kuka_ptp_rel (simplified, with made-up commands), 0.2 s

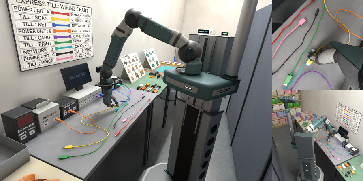R joints 49 58 100 25 -78, 324 -351 833, -56 -25 -79, 68 41 -61, 0, tips 51 48 116, 20 44 119, 5 37 70. Torso joints 752. Base. Camera 757 590 1343, -51 -78 -36, -85 53 5

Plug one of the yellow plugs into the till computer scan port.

PTP_REL {A1 2.45, A2 -2.10, A3 1.01, A4 -1.04, A5 -7.11}
